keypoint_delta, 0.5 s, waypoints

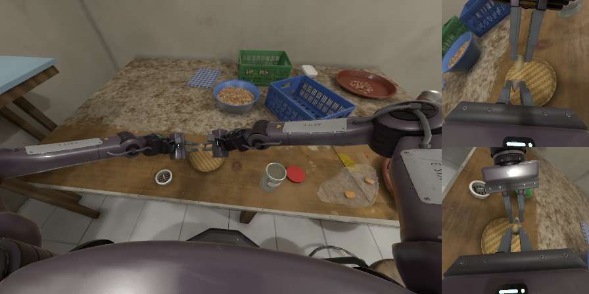R -67 520 407, -68 64 36, -4 -52 85, 16. L -122 553 427, 65 62 43, 7 52 -85, 18. Base. Head 5 52. Camera 669, 0 79 61, 100 0 0

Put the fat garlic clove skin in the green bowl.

R585451464532527487550551485 L438497511458507548423528532 B500500500
